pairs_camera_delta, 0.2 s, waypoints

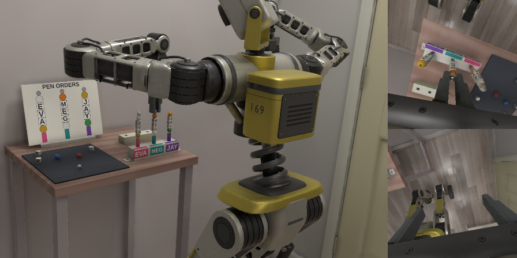R 232 -200 1549, -6 96 28, 79 -13 60, 110. L -125 -65 1433, -6 96 28, -68 17 -71, 12. Base. Camera 501, 6 -96 -28

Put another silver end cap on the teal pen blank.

R: position x=+0 y=+0 z=+0 | L: position x=+0 y=+1 z=+0 rotation rx=-1.6 ry=+25.9 rz=+7.6 grip=-12 | base forward=+0 left=+0 turn_left=+0.0
